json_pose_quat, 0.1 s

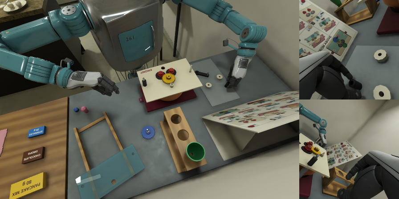R 425 -252 201, 32 38 -87, 56 66 50, 15, tips 15 26 124, 15 68 125, 7 44 74. L 578 265 34, 0 0 -100, -71 70 0, 17, tips 16 -25 125, 15 -70 125, 6 -43 74. Base. Camera 741 -244 603, -46 20 -87, 52 85 -8
{"right": {"position": [0.425, -0.252, 0.201], "rotation": [0.087, 0.333, 0.907, 0.243], "gripper": 0.015, "thumb": [0.015, 0.026, 0.124], "index": [0.015, 0.068, 0.125], "middle": [0.007, 0.044, 0.074]}, "left": {"position": [0.578, 0.265, 0.034], "rotation": [0.000, 0.385, -0.923, 0.001], "gripper": 0.017, "thumb": [0.016, -0.025, 0.125], "index": [0.015, -0.070, 0.125], "middle": [0.006, -0.043, 0.074]}, "base": [0.000, 0.000, 0.000]}

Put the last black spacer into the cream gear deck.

{"right": {"rotation": [0.088, 0.333, 0.907, 0.244], "index": [0.015, 0.067, 0.125]}, "left": {"position": [0.579, 0.264, 0.034], "gripper": 0.009, "thumb": [0.016, -0.031, 0.125], "index": [0.015, -0.064, 0.125], "middle": [0.006, -0.044, 0.073]}}
